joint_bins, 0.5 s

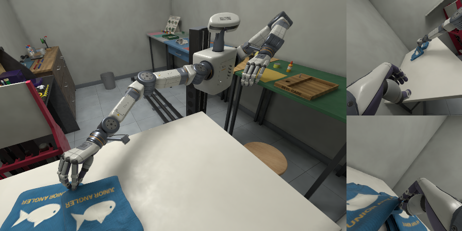R joints 60 105 -82 46 -24 -4 134, 266 -1025 902, 33 -65 -69, 32 -61 73, 0, tips 15 36 125, 24 47 124, 4 46 125, -12 47 122, -28 49 109. L joints 136 -2 -108 85 -16 20 151, 407 -285 1035, 4 -42 -91, -8 90 -42, 22, tips 15 -28 124, 21 -66 125, 4 -65 125, -13 -67 121, -28 -68 109. Torso joints 471. Base. Camera 705 -973 1362, -62 53 -58, 67 74 -5

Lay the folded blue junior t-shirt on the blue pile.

187 118 101 105 100 135 124 0 128 128 128 128 128 128 128 128 128 128 128 128 128 128 128 128 128 128 128 128 128 128 61 128 128 128 128 128 128 128 128 128 128 128 128 128 128 128 128 128 128 128
